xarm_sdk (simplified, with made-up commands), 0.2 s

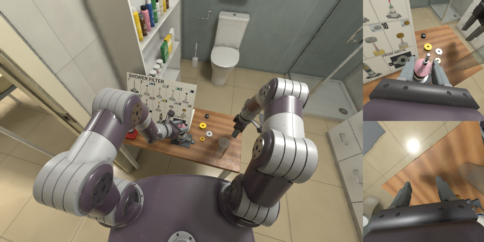R 432 -320 91, 0 0 -100, -77 64 0, 64. L 428 -4 152, 54 -58 -61, -73 -68 0, 43. Base. Head 0 56. Camera 13 -1 821, 56 0 -83, 0 -100 0
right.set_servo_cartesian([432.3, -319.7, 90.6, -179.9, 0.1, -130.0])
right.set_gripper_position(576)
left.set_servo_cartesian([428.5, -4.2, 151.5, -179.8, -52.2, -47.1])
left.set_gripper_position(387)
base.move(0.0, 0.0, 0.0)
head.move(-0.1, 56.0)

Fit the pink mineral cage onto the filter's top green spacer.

right.set_servo_cartesian([441.2, -302.6, 90.5, -180.0, 0.1, -127.6])
left.set_servo_cartesian([426.4, -2.4, 153.5, -179.8, -52.2, -47.5])
left.set_gripper_position(486)
head.move(0.0, 55.9)
